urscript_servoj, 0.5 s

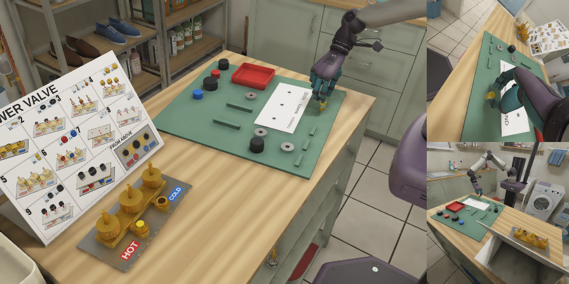R joints 81 67 62 94 -24 62 -99, 425 -196 925, 0 0 -100, 17 99 0, 29, tips 15 25 124, 24 68 125, 6 69 125, -10 41 66, -21 39 59. Torso joints 743. Base. Camera 117 830 1577, 45 -62 -64, -81 -59 0
servoj([1.4166, 1.1717, 1.0808, 1.6484, -0.4266, 1.0753, -1.7292])
rq_move(178)
set_thumb([0.015, 0.025, 0.124])
set_index([0.024, 0.068, 0.125])
set_middle([0.006, 0.069, 0.125])
set_ring([-0.010, 0.041, 0.066])
set_little([-0.021, 0.039, 0.059])
set_torso([0.743])
set_base([0.000, 0.000, 0.0000])

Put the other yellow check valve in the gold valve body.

servoj([1.4148, 1.2078, 1.0707, 1.6408, -0.4571, 1.0619, -1.7319])
set_thumb([0.015, 0.024, 0.124])
set_middle([0.007, 0.070, 0.125])
set_torso([0.742])
